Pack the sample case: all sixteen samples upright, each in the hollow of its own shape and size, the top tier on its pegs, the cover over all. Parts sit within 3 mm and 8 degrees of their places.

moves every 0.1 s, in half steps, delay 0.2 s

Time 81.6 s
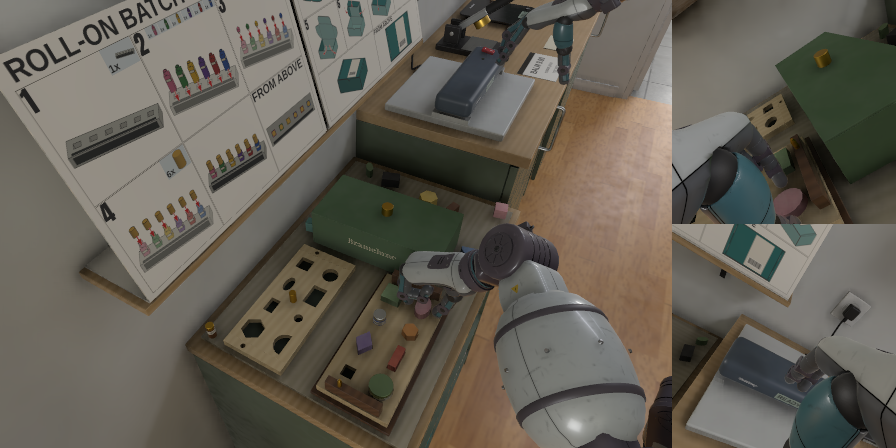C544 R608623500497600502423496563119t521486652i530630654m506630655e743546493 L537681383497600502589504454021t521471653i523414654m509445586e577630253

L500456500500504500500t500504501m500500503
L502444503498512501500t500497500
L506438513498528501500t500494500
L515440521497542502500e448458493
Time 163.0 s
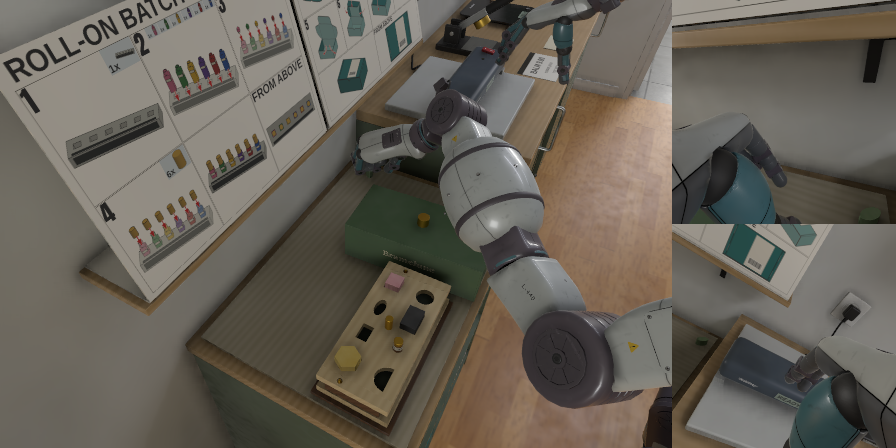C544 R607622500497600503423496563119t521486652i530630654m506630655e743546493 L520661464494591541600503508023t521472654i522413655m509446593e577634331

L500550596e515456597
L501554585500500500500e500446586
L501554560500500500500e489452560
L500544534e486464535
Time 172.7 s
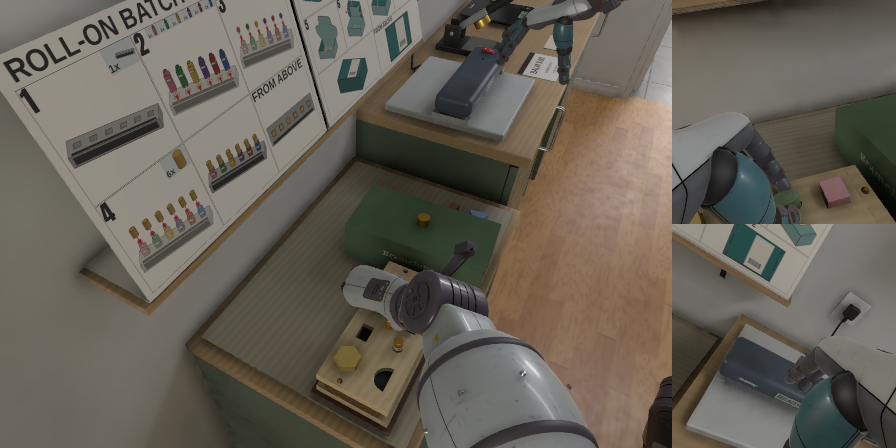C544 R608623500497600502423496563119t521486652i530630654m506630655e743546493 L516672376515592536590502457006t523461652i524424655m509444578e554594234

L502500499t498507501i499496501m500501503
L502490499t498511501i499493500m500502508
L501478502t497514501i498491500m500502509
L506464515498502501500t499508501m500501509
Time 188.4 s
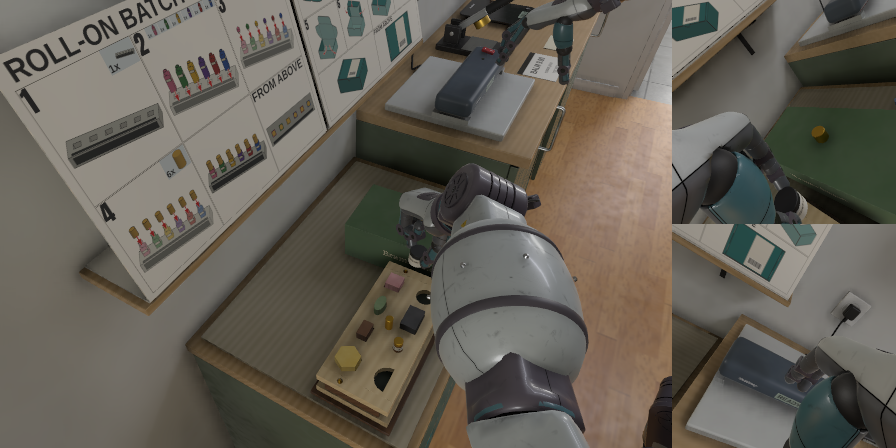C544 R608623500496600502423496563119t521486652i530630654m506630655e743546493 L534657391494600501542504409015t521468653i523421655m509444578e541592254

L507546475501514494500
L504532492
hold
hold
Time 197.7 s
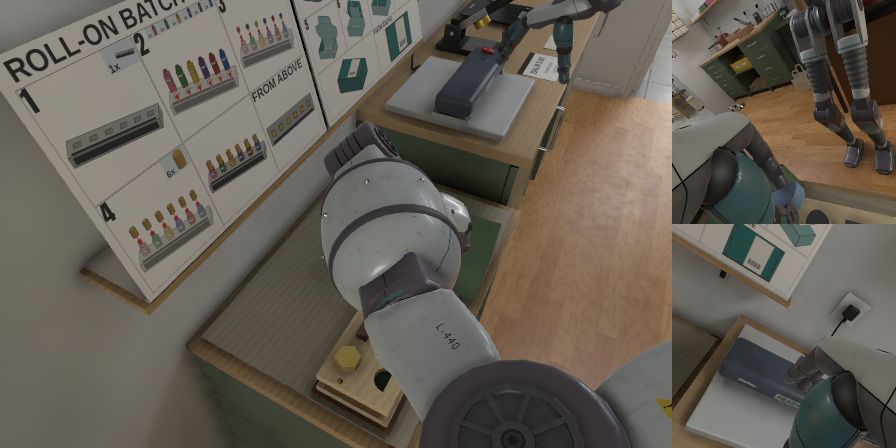C544 R607622500496600503423496563119t521486652i530630654m506630655e743546493 L537652381504600501401504488006t522459652i523420654m509445579e529579275

L437510398497550500500e499480474
L440516398496548501500e501484474
L445530409497544502500e502490479
L452544422498538501500e504496485
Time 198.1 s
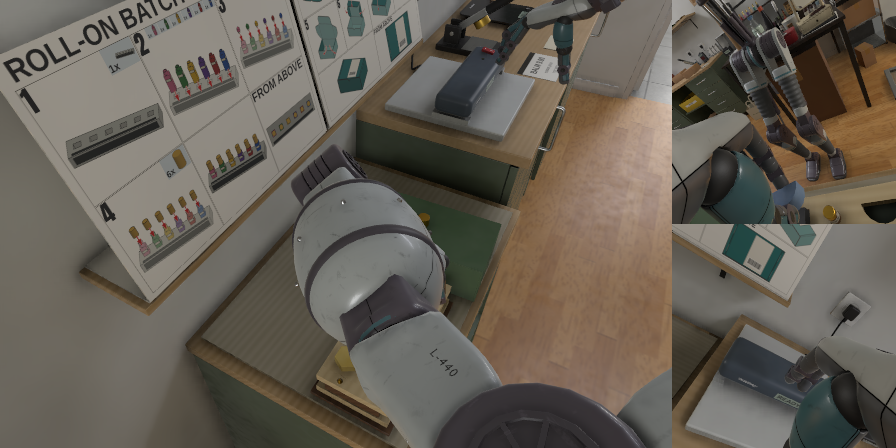C544 R608623500497600503423496563119t521486652i530630654m506630655e743546493 L524654361504600500402504522006t522459652i523420654m509445579e529575269

L469556446497526500500
L483552473497512502500
L496534491497504502500
L500514497498502501500
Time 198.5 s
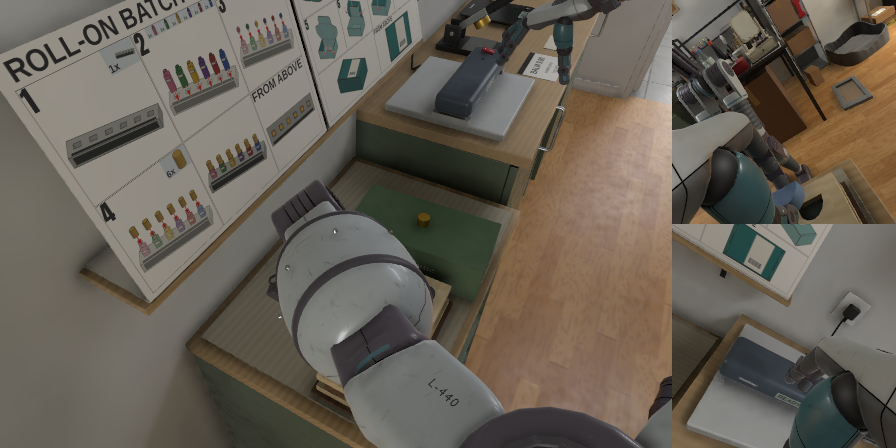C544 R608623500497600503423496563119t521486652i530630654m506630655e743546493 L515662345504600499411504546006t522459652i523420654m509445579e530575265

hold
L500500500
hold
L497508500500496500500
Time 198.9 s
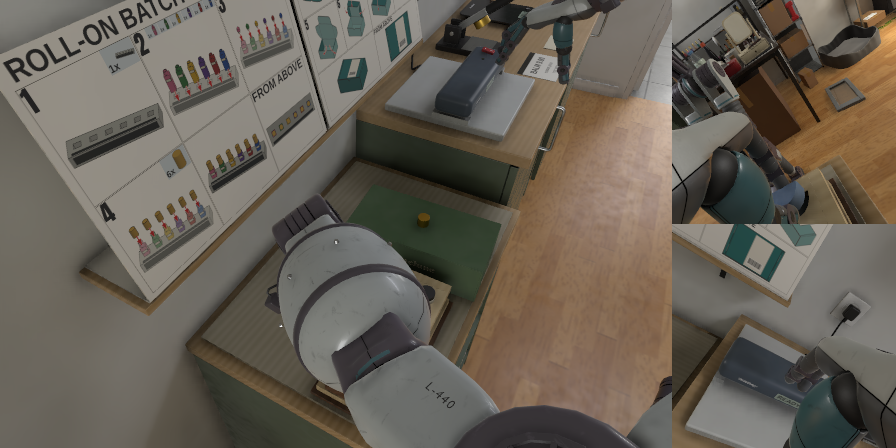C544 R607622500497600503423496563119t521486652i530630654m506630655e743546493 L514666344504600497412504548006t522459652i523420654m509445579e530576266

L497514500500494500500
L499514498
L500510500
L500508500
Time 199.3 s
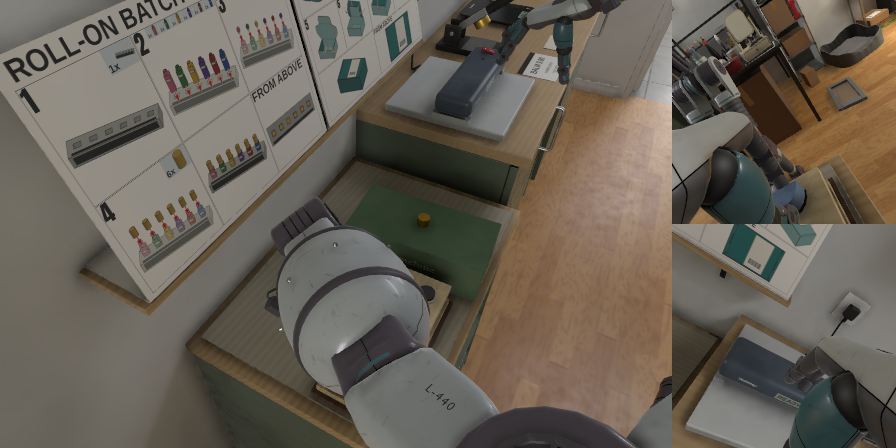C544 R608623500497600503423496563119t521486652i530630654m506630655e743546493 L514668343504600497411504546006t522459652i523420654m509445579e530577266

L500508500
hold
L500502500
hold
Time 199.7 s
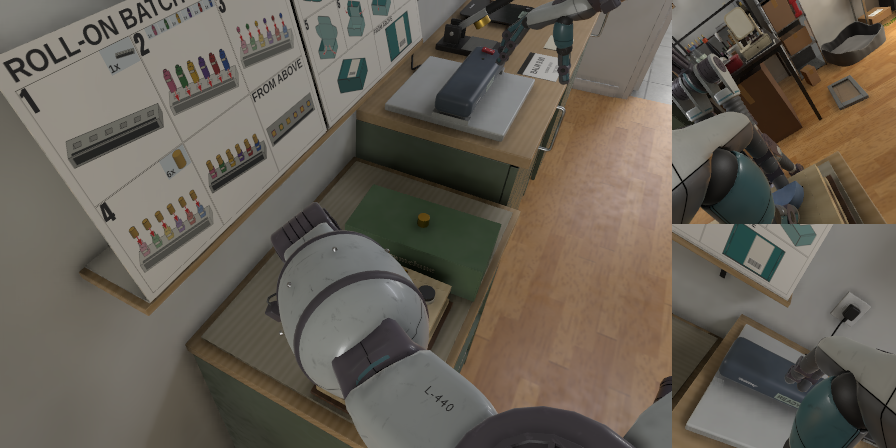C544 R608623500497600503423496563119t521486652i530630654m506630655e743546493 L514670344504600498411504545006t522459652i523420654m509445579e530578267

hold
L502502499t501497499i500504499
Lt500499500i500501500
L500502500t500501500i500499500
hold
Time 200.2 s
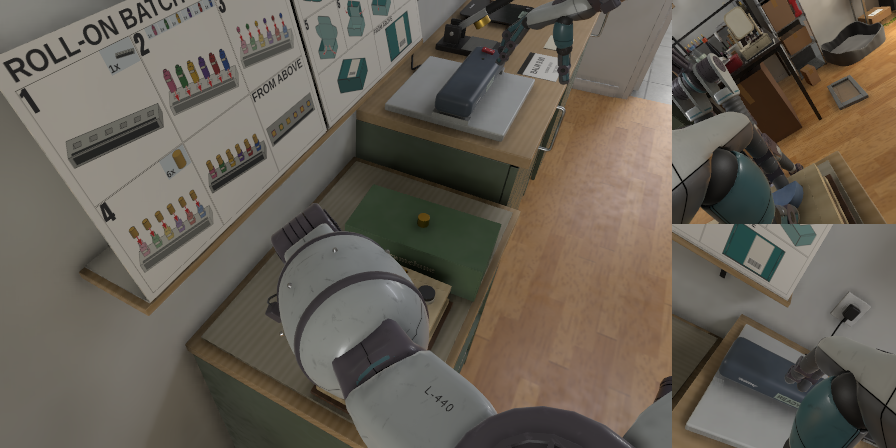C544 R608623500497600503423496563119t521486652i530630654m506630655e743546493 L514670344504600498411504545007t522460652i523420654m509445579e530578267

Lt500501500i500499500
Lt500502500
hold
Lt500503500
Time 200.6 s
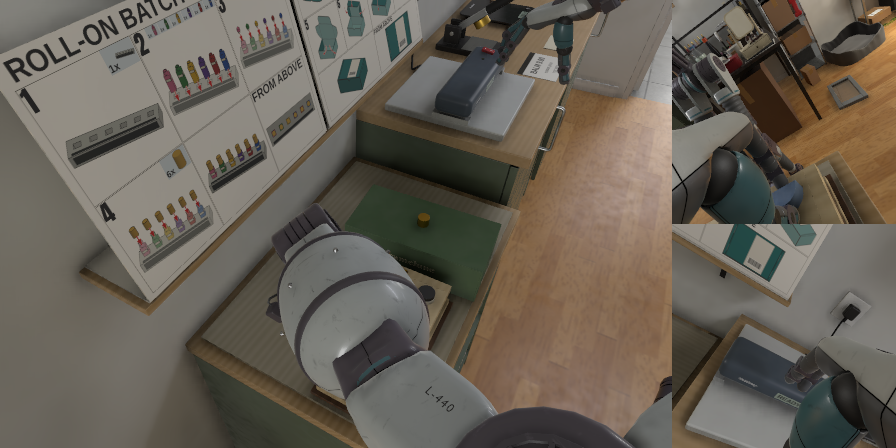C544 R608623500497600502423496563119t521486652i530630654m506630655e743546493 L514670344503600498411504545008t522460652i523418654m509445579e530578267

Lt500504501i500499500
L500502500t500505501i500498500
L500504500t500505501
Lt500505501i500500499
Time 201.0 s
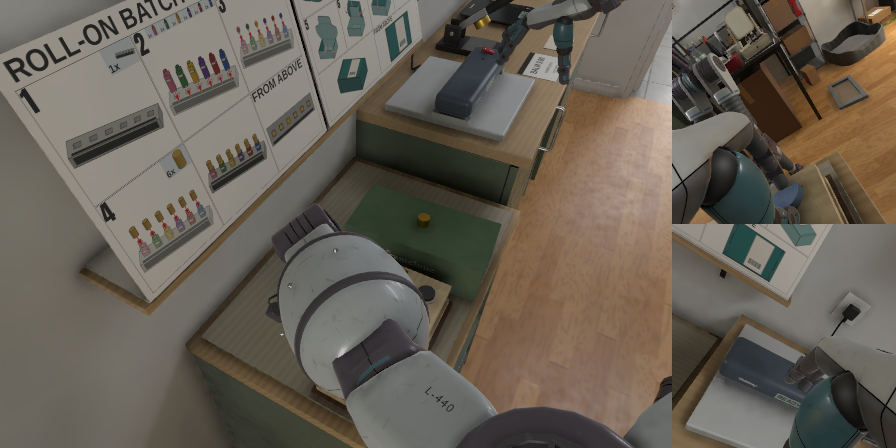C544 R608623500497600503423496563119t521486652i530630654m506630655e743546493 L514670344503600498411504545010t522461652i523417654m509445579e530578267

Li500501500
Lt500505501i500502500
Lt500506501
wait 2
L497492500t500506501
L497480500
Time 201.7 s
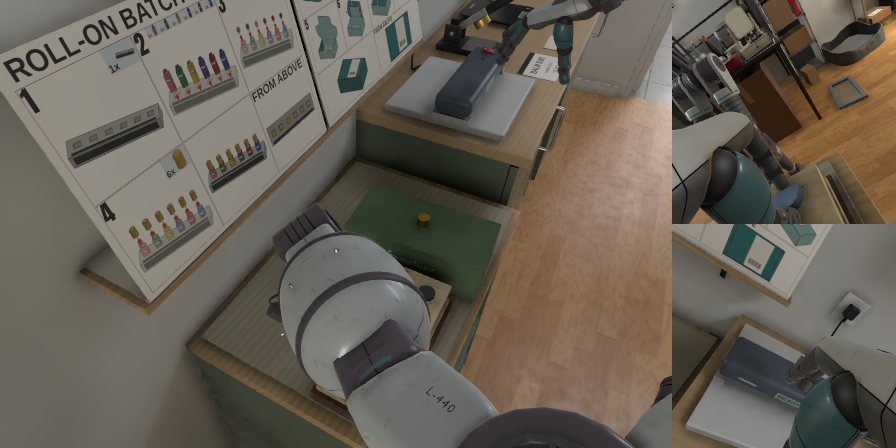C544 R608623500497600502423496563119t521486652i530630654m506630655e743546493 L514670343503600498411504545011t522463652i523418654m509445579e530578267

L497472500i500499500m500501503
L500472500i500498500m500500507
Lm500500507
L501494502i500498501m500500508
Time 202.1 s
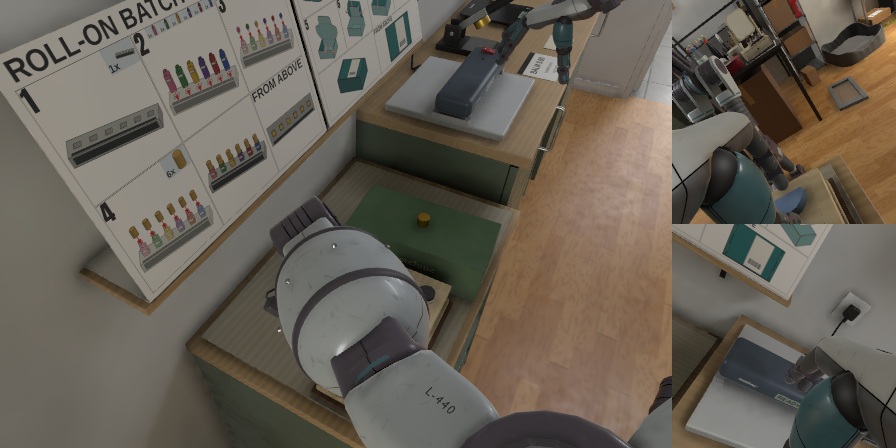C544 R607622500497600503423496563119t521486652i530630654m506630655e743546493 L513666343503600498411504545016t522468653i523418654m509446581e530577266

L500500500m499500507
Lm500501505
Lm500500503
hold
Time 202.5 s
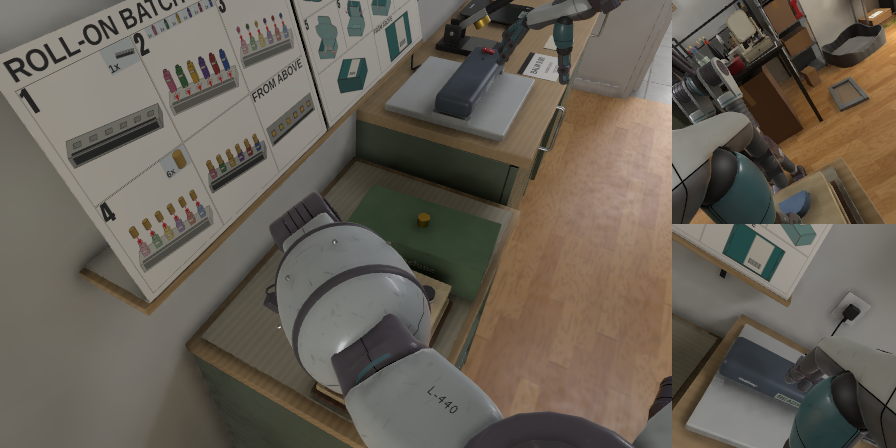C544 R608623500497600502423496563119t521486652i530630654m506630655e743546493 L514664343504600498411504545018t522468653i523415655m509446591e530576265

L502488506500496500500t500503500i499497500
L506470518500490500500t500506500i499494500
L513456542500476500500t500509500i499491499e493486507
L523458570500460500500t500511500i499490499
L531468591501448502500t500512500i499489500
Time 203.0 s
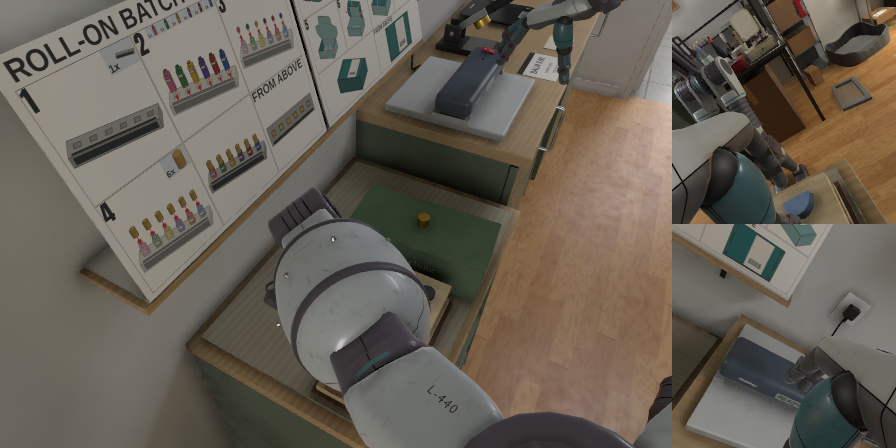C544 R607623500497600503423496563119t521486652i530630654m506630655e743546493 L514662345504600498410504543022t522471653i522413655m509446592e530575265

L535480600501442502500t500512500i500489500
L534490603501440502500t500511500i500489500e499514523
L534498603503440500500t500511500i500489500e500516524
L534504603503440500500t500509500i500491500e501518522
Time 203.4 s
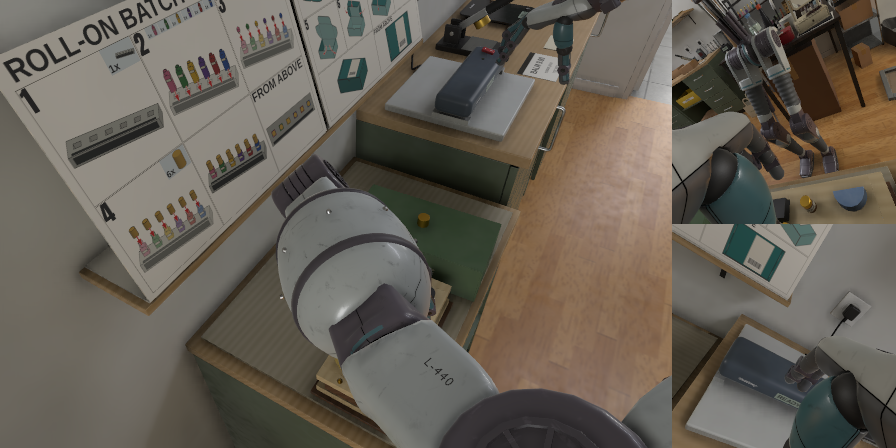C544 R608623500497600502423496563119t521486652i530630654m506630655e743546493 L520655362502600498401502511042t521485653i521399655m509446592e529576269

L536508602503440500500e504520519
L537508604503440500500i500498500e502520520
L535504605504440502500
L535502605502440503500
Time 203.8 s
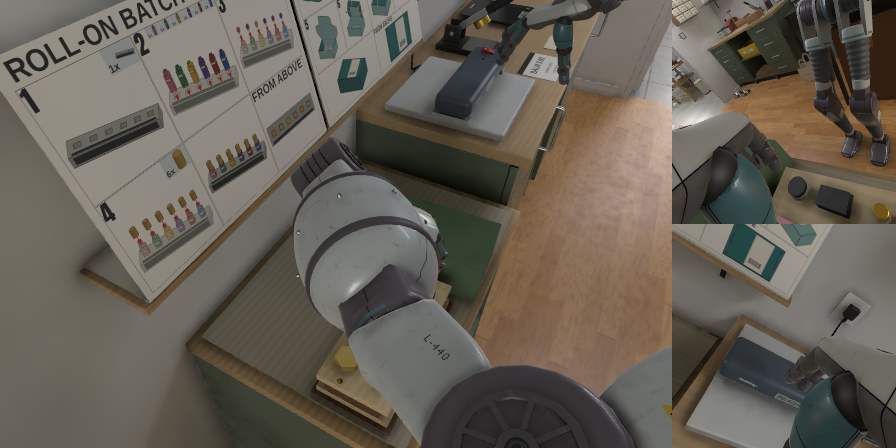C544 R608623500497600502423496563119t521486652i530630654m506630655e743546493 L527655382502600498405501470059t521496653i522387655m509446592e529579275

L535496608502440503500
L537492607504442502500e498506536
L536494602503444500500
L529496585503454500500
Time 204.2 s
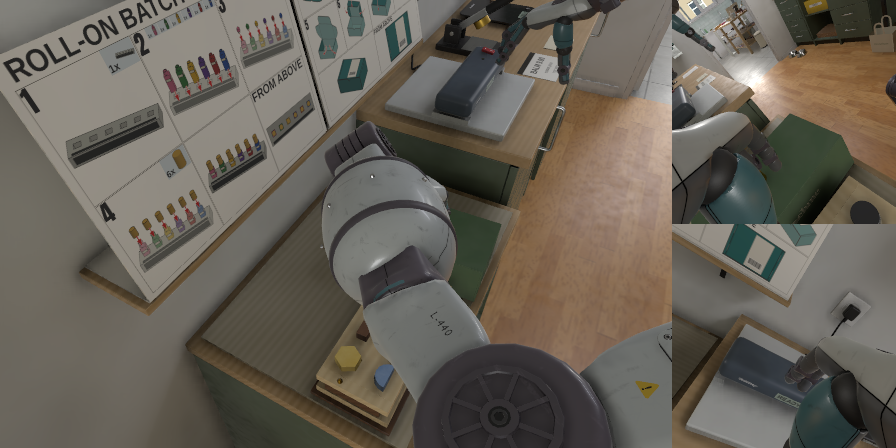C544 R607622500497600503423496563119t521486652i530630654m506630655e743546493 L534656404500600498425499433061t521497653i521387655m509446592e529582281

L521506561503468500500
L514510534504482502500
hold
L501502502
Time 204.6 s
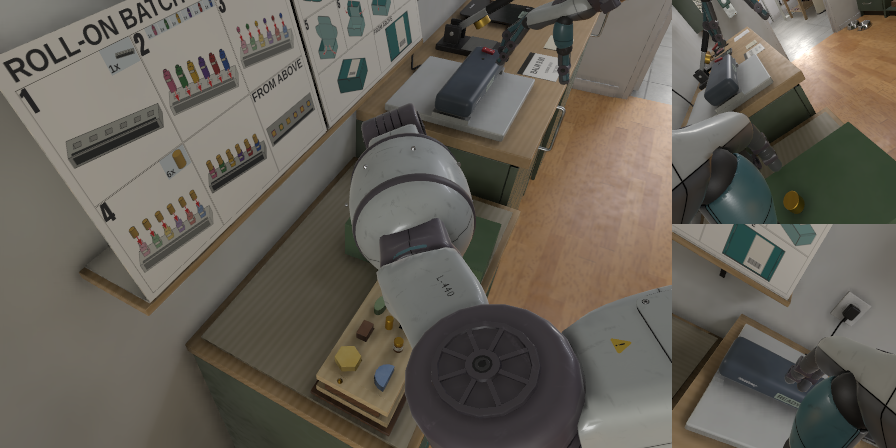C544 R608623500497600502423496563119t521486652i530630654m506630655e743546493 L540655421500600498450498413061t521497653i521387655m509446592e529584290

hold
hold
L501500502500498500500t500502500i500497499m500500501
Lt500513499i501485495m499497513
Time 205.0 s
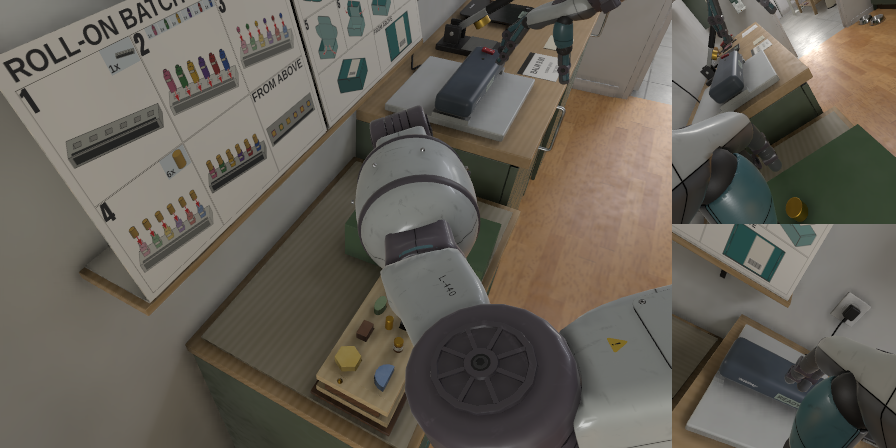C544 R607622500497600503423496563119t521486652i530630654m506630655e743546493 L540656423499600499453499412061t521497653i521387655m509446592e529584290

Lt497528493i504468487m497468540
Lt498537484i507461480m497427543
Lt502532481i507473484m498405523
Lt501519485i505484488m500427500
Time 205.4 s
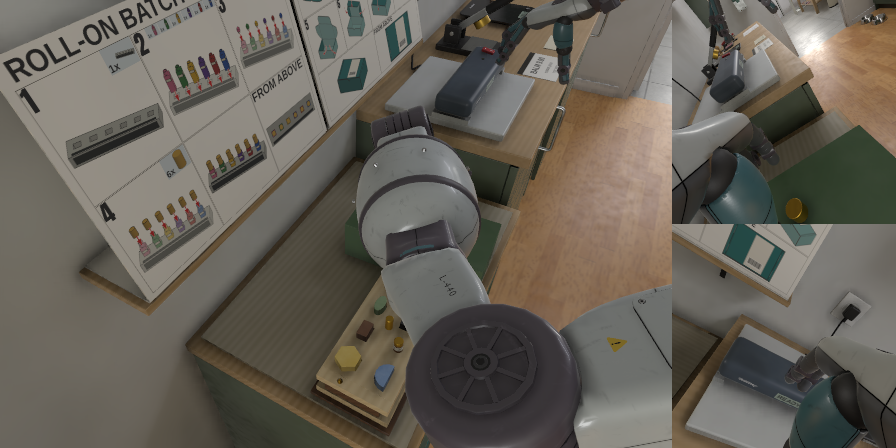C544 R608623500497600502423496563119t521486652i530630654m506630655e743546493 L541656423499600499454499411085t521511652i523371649m508440611e529584290

Lt501509490
Lm500487494
hold
hold
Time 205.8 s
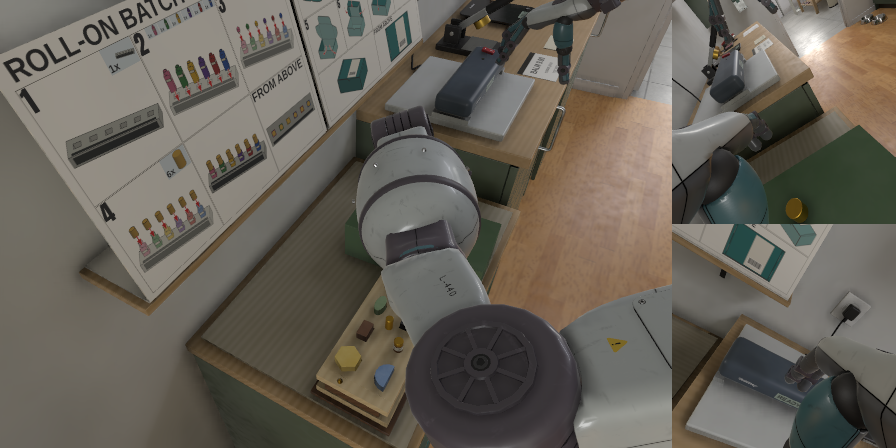C544 R608623500497600503423496563119t521486652i530630654m506630655e743546493 L541656423499600499454499411119t521543633i530341631m506344634e529584290

L499526498t500496502i500503503m500504504
L499552498500502500500t500495504i500505505m500505505
L500568497t500495504i500505505m500505505e509524509
L500558500t500496505i500505505m500505505
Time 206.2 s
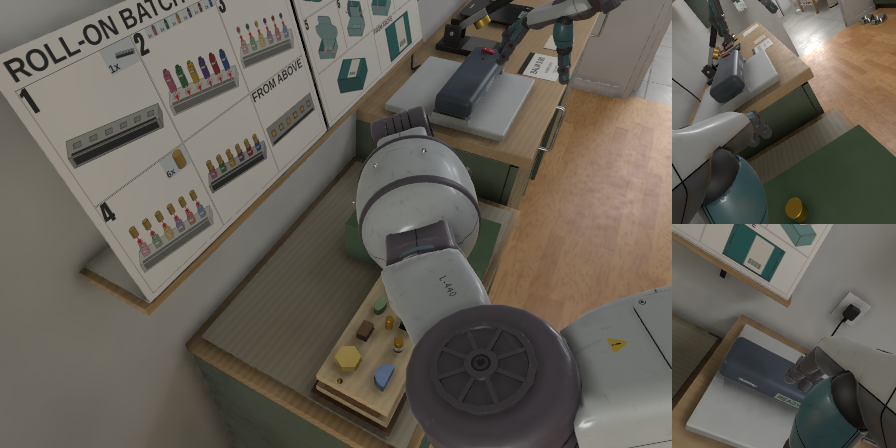C544 R608622500497600503423496563119t521486652i530630654m506630655e743546493 L540657423499600499454499411119t521544631i530341631m506340632e529585290

L500544500500500500500t500496505i500505504m500505504
L502532499t500496505i500505505m500505505
L500516500t500496503i500505504m500505504
Lt500496502i500505504m500505504
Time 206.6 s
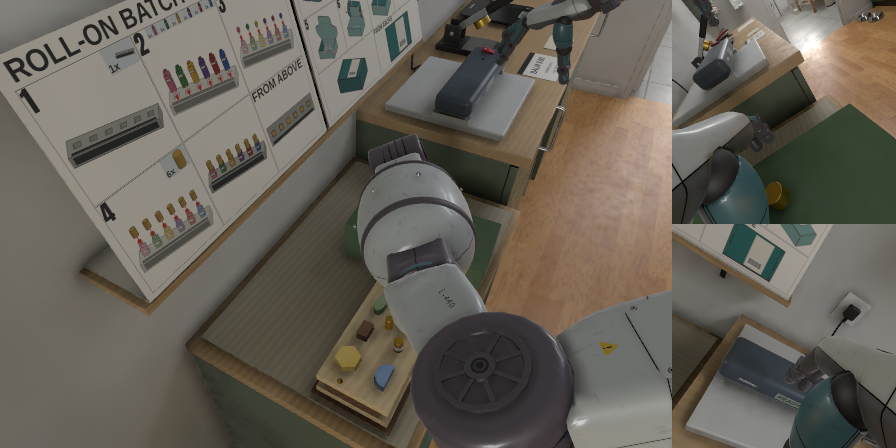C544 R607623500497600503423496563119t521486652i530630654m506630655e743546493 L540670423499600499453499412119t521538637i530348638m506348639e531590292

Li500506504m500505504
Lt500498501i500505504m500505504
Li500505504m500505504
Lt500499501i500505504m500505504
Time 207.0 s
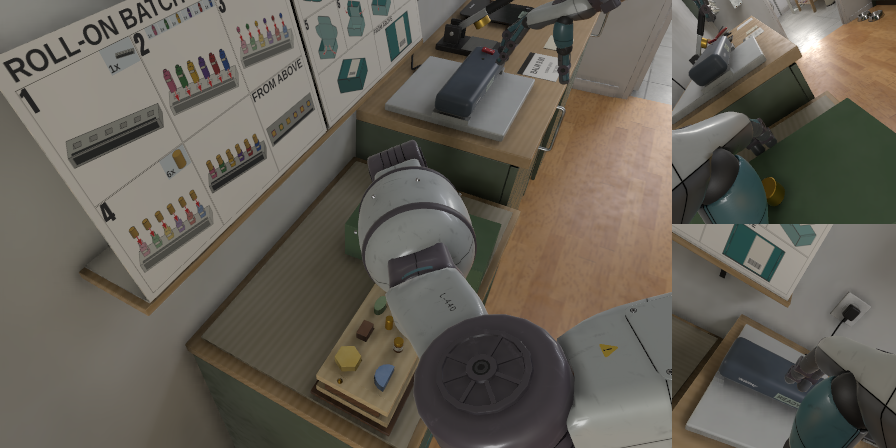C544 R608622500497600503423496563119t521486652i530630654m506630655e743546493 L540672423499600499453499412119t521533640i530354643m506354644e532591292

Li500506504m500505504
Lt500499500i500502501m500506503
Lt500499500i500501500m500506503
Lt500496502m500501500
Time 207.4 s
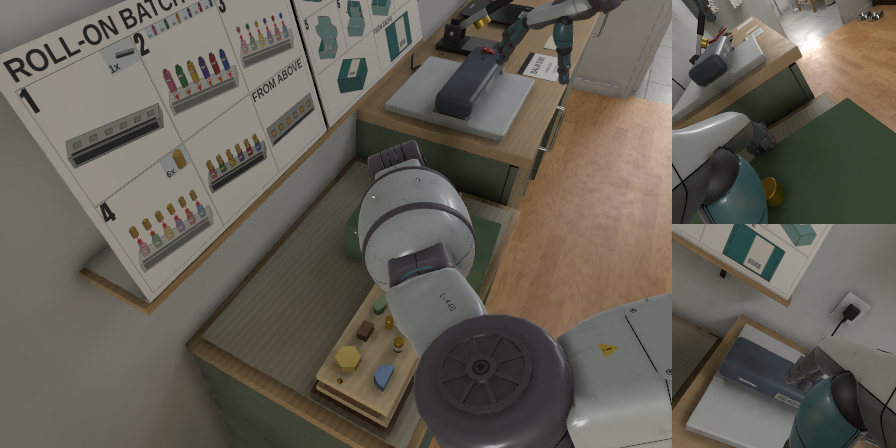C544 R608623500497600503423496563119t521486652i530630654m506630655e743546493 L540671423499600499453499412119t521531642i530359648m506360649e532591292

Lt500495504
Lt500495504
Lt500495503
Lt500496502
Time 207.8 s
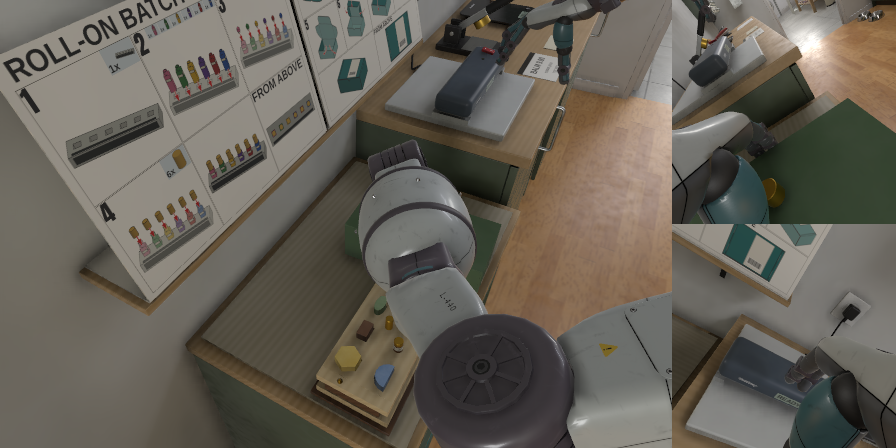C544 R608623500497600502423496563119t521486652i530630654m506630655e743546493 L541672423499600499453499412119t521527644i530360647m506362650e532591292

Lt500495503
Lt500497501i500504502m500502501
Lt500491502i500508503m500505501
Lt501485504i500512504m500508501
Lt500485504
Lt500485504
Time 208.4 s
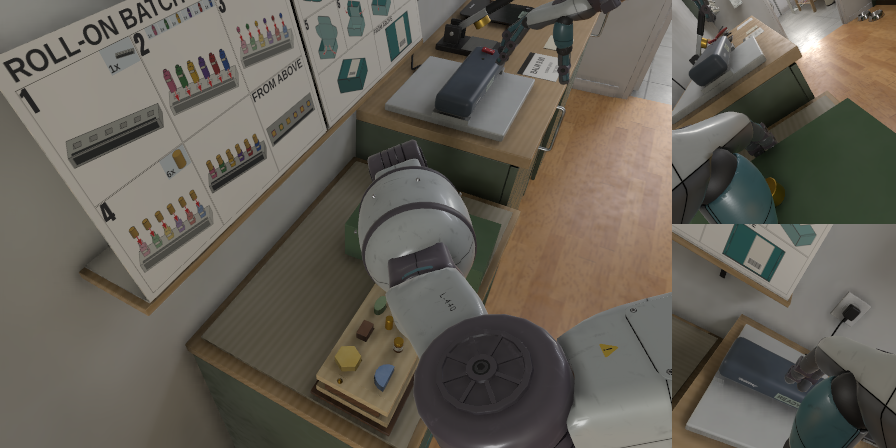C544 R608623500497600503423496563119t521486652i530630654m506630655e743546493 L540671423499600499453499412119t521521647i530361648m506362650e532591292

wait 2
L500492500i500511504m500508502
L500480500
L499454498
L498428494500496500500
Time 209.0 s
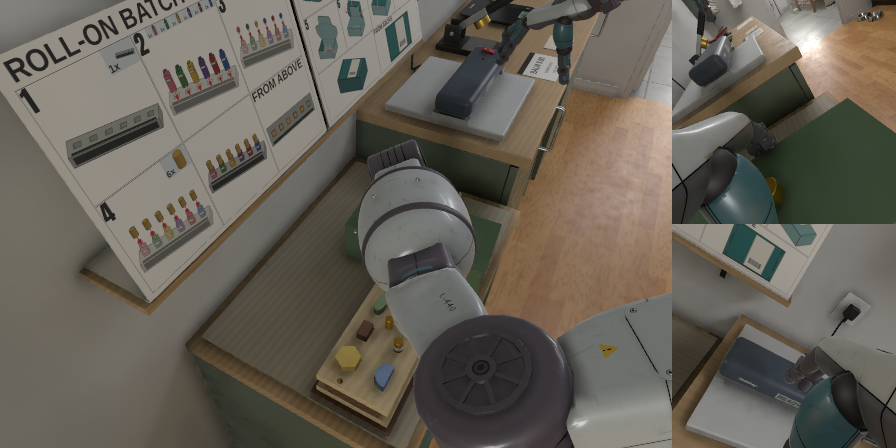C544 R607623500497600502423496563119t521486652i530630654m506630655e743546493 L540671422499600499453499412119t522520648i530361648m506362650e532591292

L495404486500490500500e482452471
L493392476500482500500e481444457
L487394460500468500500e486444436
L482408444499456498500e494450419
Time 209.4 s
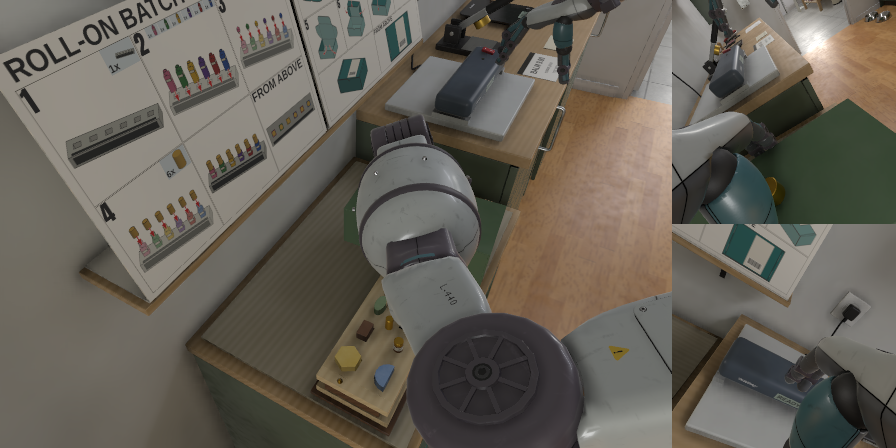C544 R607622500497600502423496563119t521486652i530630654m506630655e743546493 L540656421499600499457499410119t522520648i530361648m506362650e529585288

L474432433499446498500e502460410
L472458426500442500500e512472406
L473490424502440499500t499488503e519486410
L474508425502438499500e525496418
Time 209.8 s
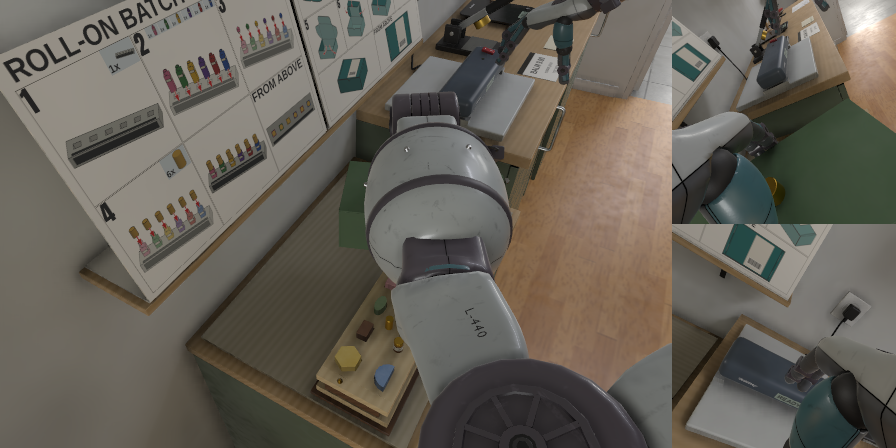C544 R607623500496600502423496563119t521486652i530630654m506630655e743546493 L535639409499600498489498401119t522520648i530361648m506362650e528575273

L473522424500438500500e528504426
L473528424498438501500e528506436
L473528424498438501500e527506441
L471516425500440500500
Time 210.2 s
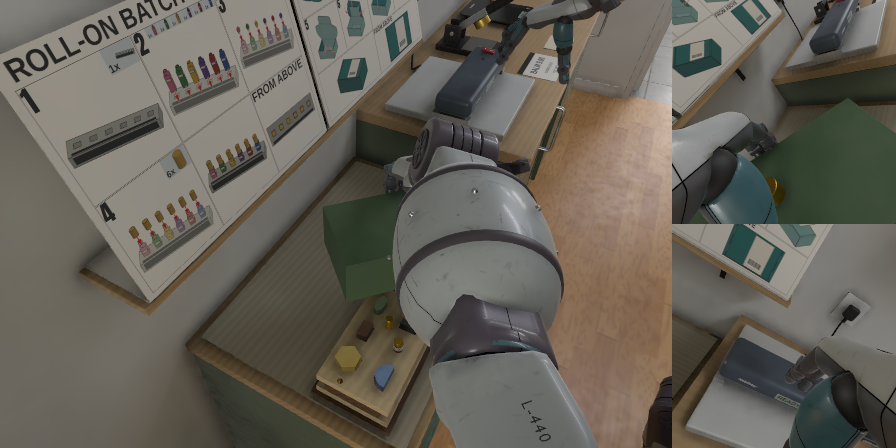C544 R607622500496600503423496563119t521486652i530630654m506630655e743546493 L530641393500600499532499405119t522520648i530361648m506362651e532573256

L472504429498444501500
L474494435498450501500
L479490443498456501500
L481490452498464501500
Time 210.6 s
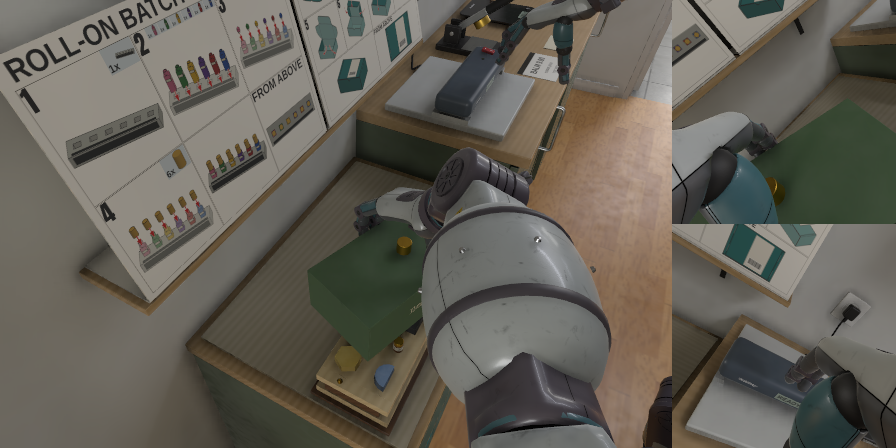C544 R607623500497600502423496563119t521486652i530630654m506630655e743546493 L524644379500600500568499427119t522520648i530361648m506362651e537574244

L486500463497472500500
L489508471497478500500
L493522480498484501500
L496528488498490501500
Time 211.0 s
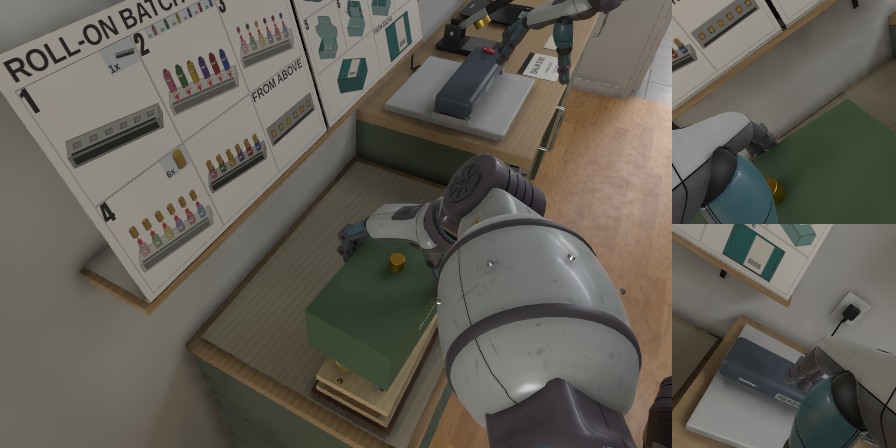C544 R608623500497600502423496563119t521486652i530630654m506630655e743546493 L520643369500600500584500445119t522520648i530361648m506362651e540572239

L499522496e498504504
hold
hold
Lt498488503m501509502
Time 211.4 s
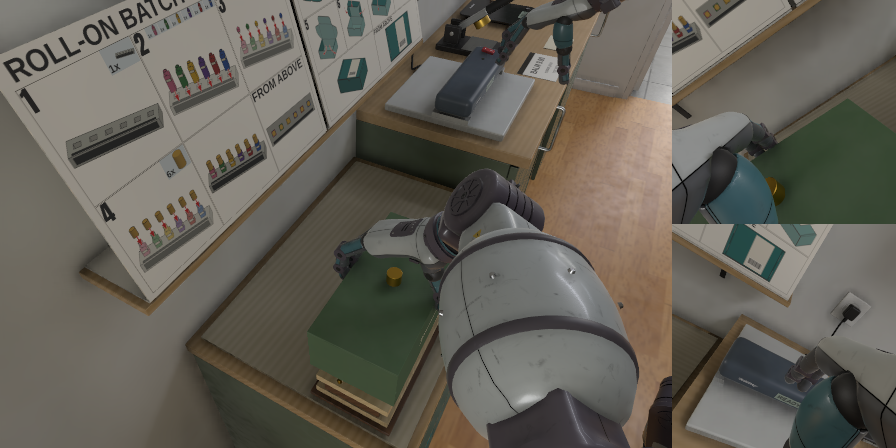C544 R607623500497600503423496563119t521486652i530630654m506630655e743546493 L519648367500600499587500451119t522520648i530361648m506362651e541574239

L499500498
L498508497500502500500
L499518496502502499500
L500522497502502499500
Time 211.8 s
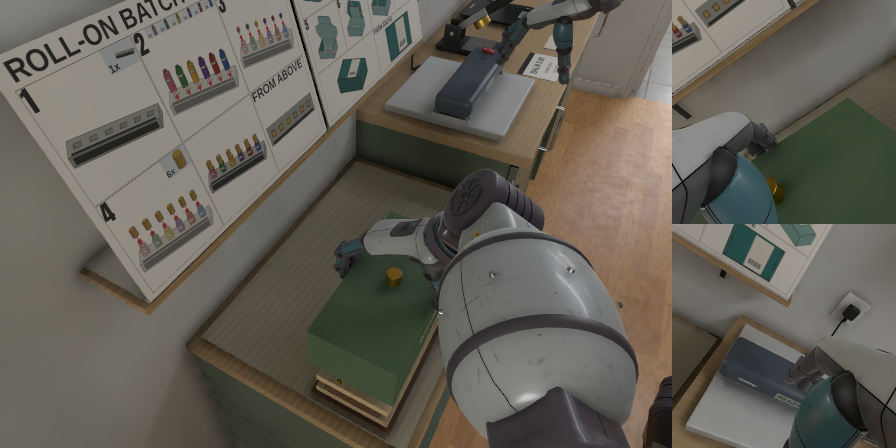C544 R608623500497600503423496563119t521486652i530630654m506630655e743546493 L519648367500600499587500450119t521520648i530361648m507363651e540573239

L500520497
L500518500
L500514500
L501508502
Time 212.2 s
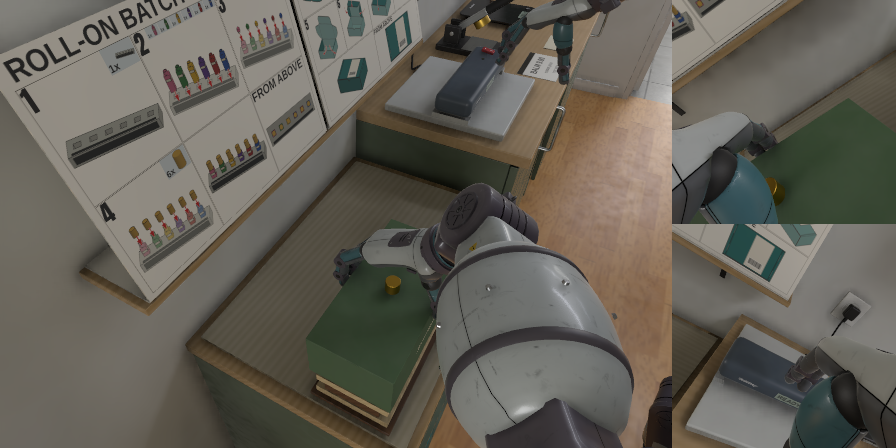C544 R607623500497600503423496563119t521486652i530630654m506630655e743546493 L519652366500600499586499449119t521520648i531361648m507363651e541574238

hold
L500498500
hold
hold
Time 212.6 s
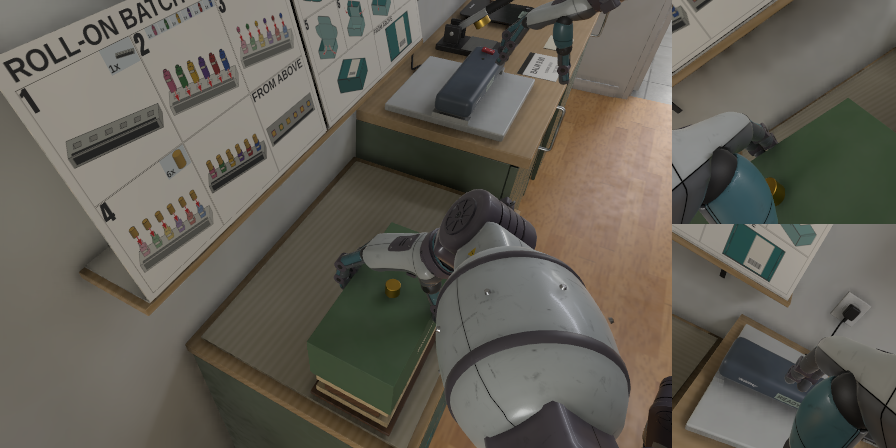C544 R607623500497600503423496563119t521486652i530630654m506630655e743546493 L519654366500600500586499449119t521520648i531361648m507363651e541575238

hold
L500500500501500502500
L501500502502498503500
L503500500502498503500t500489503i499512504m499509502
L503500500
hold
